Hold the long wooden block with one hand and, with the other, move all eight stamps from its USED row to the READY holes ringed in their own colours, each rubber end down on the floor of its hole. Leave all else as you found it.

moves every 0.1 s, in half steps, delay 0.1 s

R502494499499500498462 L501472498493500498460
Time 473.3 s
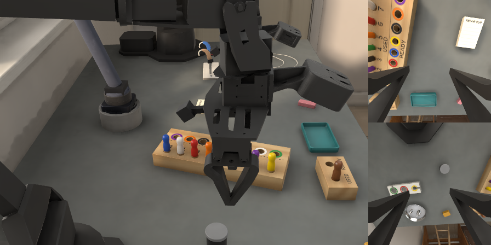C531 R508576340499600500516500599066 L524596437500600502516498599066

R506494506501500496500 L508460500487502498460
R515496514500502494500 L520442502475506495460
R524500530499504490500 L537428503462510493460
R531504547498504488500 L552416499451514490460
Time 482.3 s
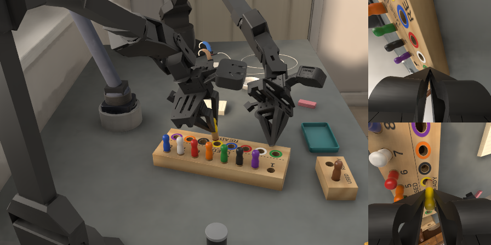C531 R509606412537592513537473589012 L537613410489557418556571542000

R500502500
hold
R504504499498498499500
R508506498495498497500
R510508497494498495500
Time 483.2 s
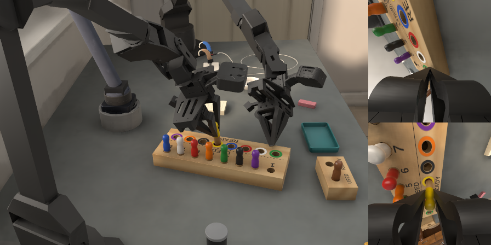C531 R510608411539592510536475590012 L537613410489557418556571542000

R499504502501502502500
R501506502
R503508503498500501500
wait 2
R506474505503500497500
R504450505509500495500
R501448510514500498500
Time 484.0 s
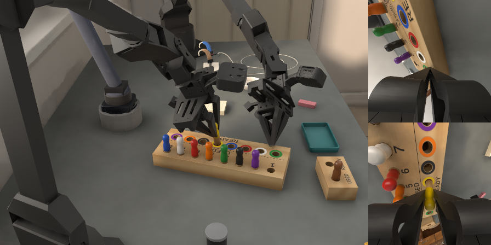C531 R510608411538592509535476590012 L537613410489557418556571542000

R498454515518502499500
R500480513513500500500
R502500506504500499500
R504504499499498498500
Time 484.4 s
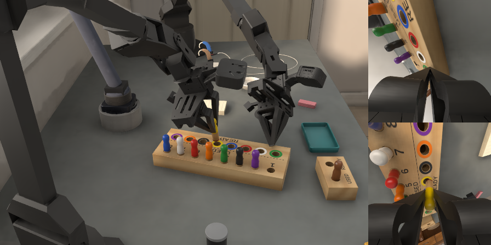C531 R509606412537592513536473589012 L537613410489557418556571542000

hold
R502504499
hold
R502502501
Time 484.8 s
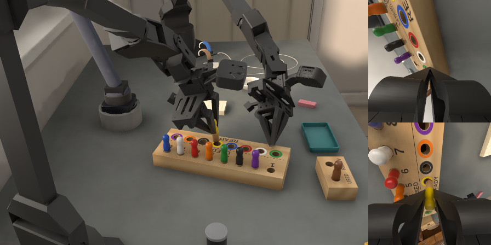C531 R509606411538592512535474590012 L537613410489557418556571542000

R506502500498498499500
R508504500497498497500
R508504500495498497500
R506504500
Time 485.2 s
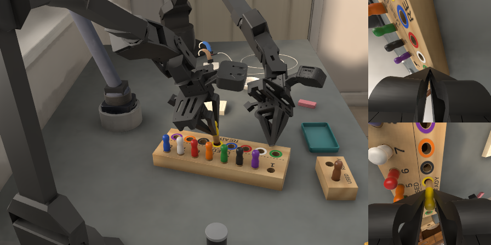C531 R510607411538592511535475590012 L537613410489557418556571542000

R506502500495498497500
R506500500
R502502501498500501500
R499502504501502502500
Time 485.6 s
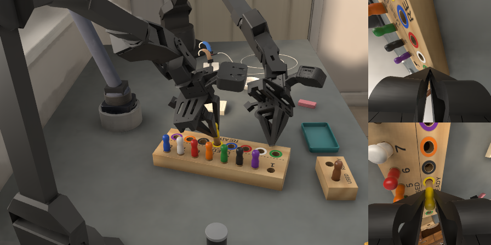C531 R510608411538592510534476591012 L537613410489557419556571542000

R501504504
R504504505500500500500
hold
hold
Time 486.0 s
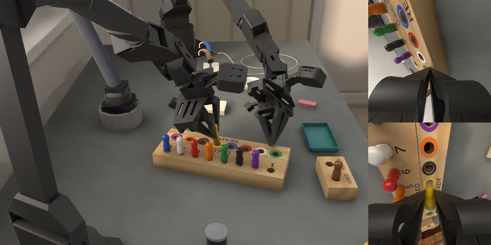C531 R510609411538592509534477591012 L537613410489557419556571542000

R505500503
hold
R506498505
R505494509492498502500
R505492515483498507500
R503494518476498511500
R504496520472498513500
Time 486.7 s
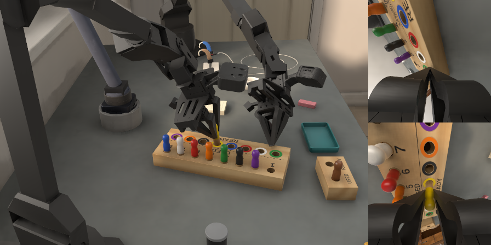C531 R510609411535593504534483593012 L537613410489557419556571542000

R503504518474498512500
R503512516476500511500
R501520510484500509500
R499524504
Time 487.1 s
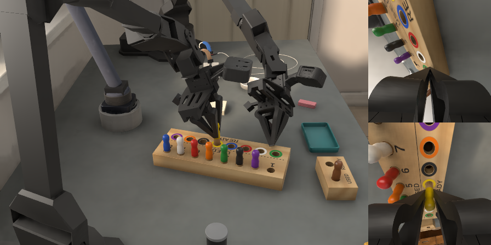C531 R510610413529595492534498594012 L537613410489557419556571542000

R501518502
hold
hold
hold
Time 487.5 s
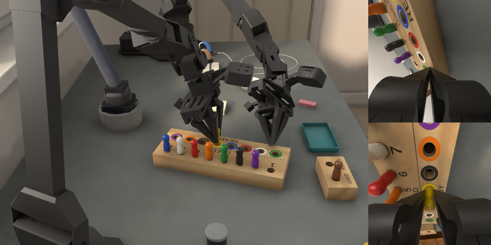C531 R510613413527595488534502594012 L537613410489557419556571542000

R502494506504500499516
R504484507505500496500
R504482507
R504478507
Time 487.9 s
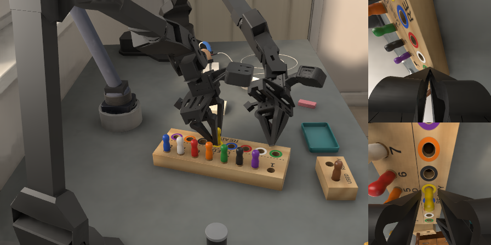C531 R510613413527595488534502594028 L537613410489557419556571542000

R505456509507498496500
R506430513509498495500
R507396510
R511372501511500496500
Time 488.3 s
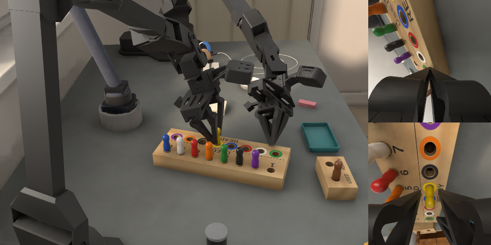C531 R510609413527595488533503594028 L537613410489557419556571542000

R524388468511504501500
R540418431511508503500
R553458406512510505500
R555494398510512505500
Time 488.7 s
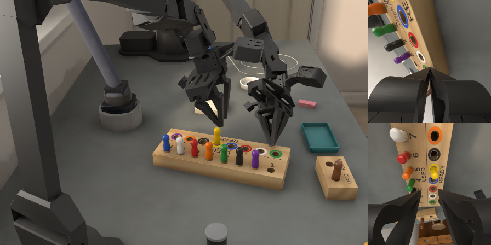C531 R513599408525596489534502594028 L537613410489557419556571542000

R543532422507510504500
R527558452503508503500
R513560479
R504558493
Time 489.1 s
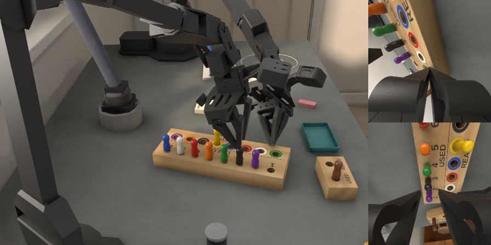C531 R519604396521597490539501592028 L537613410489557419556571542000

R501544498500502500500
R501532498
hold
hold
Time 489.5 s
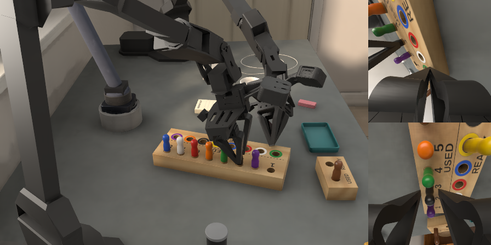C531 R519612395520597490540502592028 L537613410489557419556571542000

hold
hold
R504500499499500498472
hold
hold
